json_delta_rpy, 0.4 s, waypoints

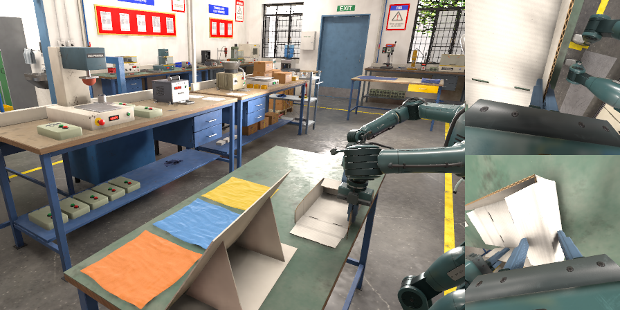R 463 -126 64, 1 42 -91, 0 -91 -42, 59. L 387 64 29, 0 -1 -100, -100 1 0, 2. Base. Camera 214 1141 621, 50 -80 -33, -84 -54 1

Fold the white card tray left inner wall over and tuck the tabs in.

{"right": {"position": {"x": -0.4, "y": -5.1, "z": -18.7}, "rotation": {"roll": -6.5, "pitch": 0.2, "yaw": 0.0}, "grip": 0.41}, "left": {"position": {"x": 0.3, "y": -0.1, "z": -0.8}, "rotation": {"roll": 0.5, "pitch": 0.1, "yaw": -0.2}, "grip": 0.00}, "base": {"forward": -0.5, "left": 0.7, "turn_left": 0.0}}
